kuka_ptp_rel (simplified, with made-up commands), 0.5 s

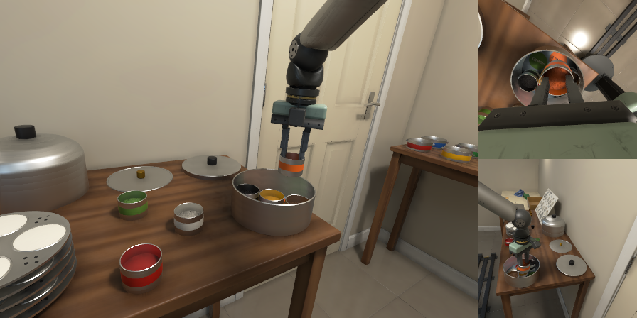R joints -15 15 -23 110 7 57 39, 488 -34 134, 0 0 -100, -76 -65 0, 30. Torso joints 433. Camera 96 353 306, 80 -50 -33, -50 -86 7

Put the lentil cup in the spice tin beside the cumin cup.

PTP_REL {A1 0.78, A2 0.88, A3 -0.07, A4 0.13, A5 0.51, A6 -0.89, A7 -1.14}
GRIP(31.9)
